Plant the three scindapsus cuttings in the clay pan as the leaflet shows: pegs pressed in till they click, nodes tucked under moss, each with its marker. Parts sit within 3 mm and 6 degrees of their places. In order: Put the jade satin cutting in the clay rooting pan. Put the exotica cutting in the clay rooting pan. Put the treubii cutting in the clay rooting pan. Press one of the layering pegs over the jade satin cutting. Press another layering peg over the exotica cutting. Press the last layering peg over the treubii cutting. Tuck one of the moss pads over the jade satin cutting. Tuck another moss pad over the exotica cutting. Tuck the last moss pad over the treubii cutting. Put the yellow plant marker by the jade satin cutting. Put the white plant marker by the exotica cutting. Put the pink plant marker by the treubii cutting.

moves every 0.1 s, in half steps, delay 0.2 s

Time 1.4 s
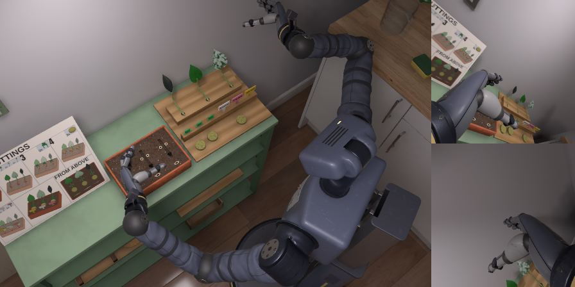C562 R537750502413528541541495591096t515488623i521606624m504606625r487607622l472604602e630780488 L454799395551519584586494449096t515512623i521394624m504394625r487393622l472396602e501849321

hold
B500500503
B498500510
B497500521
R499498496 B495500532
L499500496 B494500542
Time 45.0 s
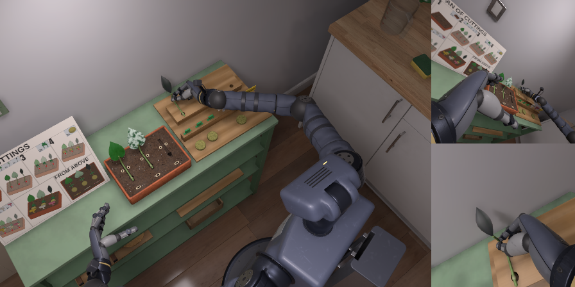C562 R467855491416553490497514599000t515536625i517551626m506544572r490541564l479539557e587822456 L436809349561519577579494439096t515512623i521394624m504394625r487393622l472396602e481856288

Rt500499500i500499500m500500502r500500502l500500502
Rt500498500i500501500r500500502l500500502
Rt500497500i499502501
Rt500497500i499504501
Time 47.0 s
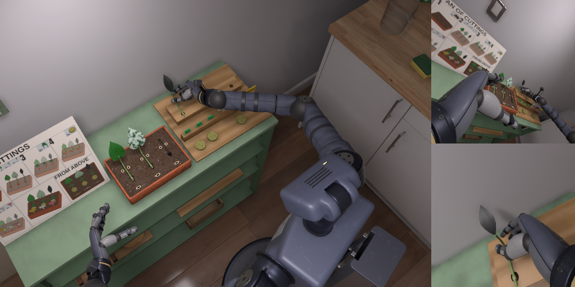C562 R468854491416553490497514599009t515529624i515564625m506544574r490540566l478539559e588822457 L436809349561519577579494439096t515512623i521394624m504394625r487393622l472396602e481856288

R535484491
R528486496m500499500
R518486503e519484509
R511488509
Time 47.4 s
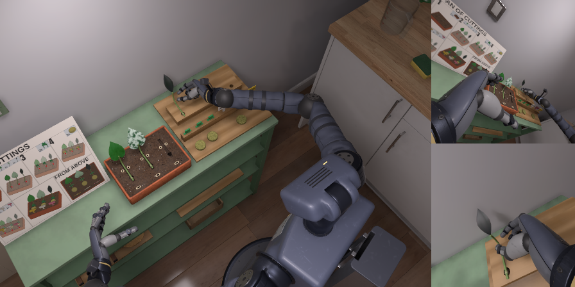C562 R474851490416553490497514599009t515529624i515564625m506544574r490540566l478539559e594821458 L436809349561519577579495439096t515512623i521394624m504394625r487393622l472396602e481856288

R508488512
R504494507499498498500
hold
R500500500500500500500
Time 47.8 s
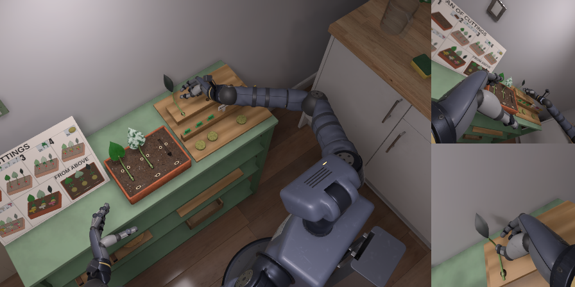C562 R477848492416554489496514599009t515529624i515564625m506543574r490540566l478539559e597818460 L436809349561519577579494439096t515512623i521394624m504394625r487393622l472396602e481857288

hold
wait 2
R489510497500502500500
R475518495501506502500
R471520494
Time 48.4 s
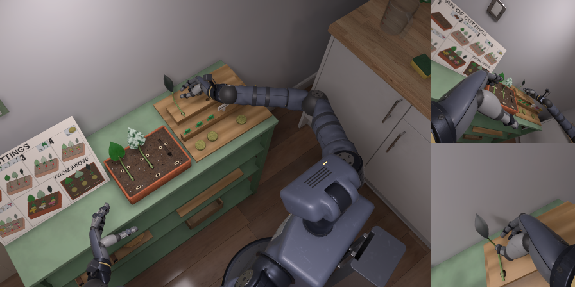C562 R476849492416554490497514599009t515529624i515564625m506543574r490540566l478539559e596819459 L436809349561519577579495439096t515512623i521394624m504394625r487393622l472396602e481857288

R472518496
R476516497500502500500
R480514496
R487508498
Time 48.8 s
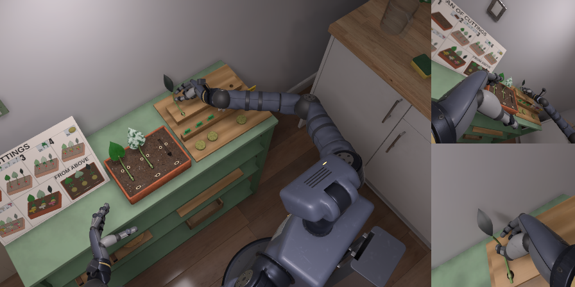C562 R470853491416553492499514599009t515529624i515564625m506543574r490540566l478539559e591822458 L436809349561519577579494439096t515512623i521394624m504394625r487393622l472396602e481857288

hold
hold
Rt500503500i500496500
Rt500504500i500495500
Rt500504500
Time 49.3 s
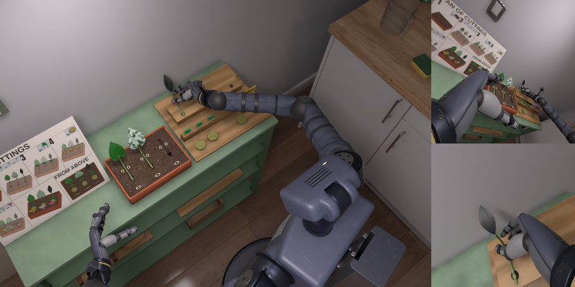C562 R468854490416553492500514599009t515529624i515564625m506543574r490540566l478539559e588823456 L436809349561519577579494439096t515512623i521394624m504394625r487393622l472396602e481857288

Rt500504500i501495500
Rt500504500i501495500
Rt500504500i501495500
Rt500504500i500494500
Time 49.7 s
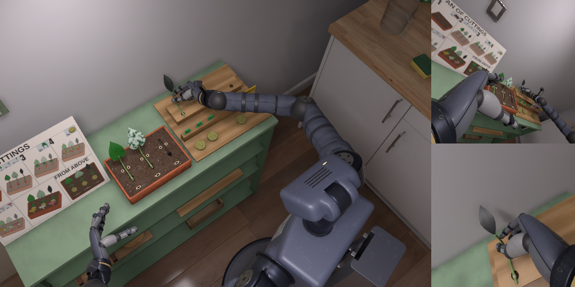C562 R468854490416553492500514599001t515534624i516558626m506543574r490540566l478539559e588823456 L436809349561519577579494439096t515512623i521394624m504394625r487393622l472396602e481857288

Rt500504500
Rt500501500i500497499
Rt500505498i501494497m500500499r500500499l501500499
Rt501508497i502492497m500500497r500500497l501500497
